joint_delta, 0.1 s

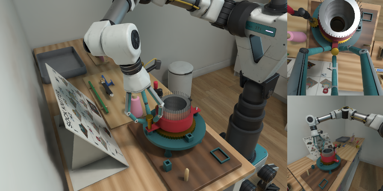R joints 123 17 -125 72 -48 84 159, 575 -19 159, -22 2 -98, 46 88 -9, 29, tips 0 -22 200, 17 11 199, -19 8 198. Torso joints 255. Base. Camera 863 452 648, -41 -70 -58, -85 53 -5

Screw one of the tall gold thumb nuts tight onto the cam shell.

R502500501498501503499502t500500500i503501500m500503501
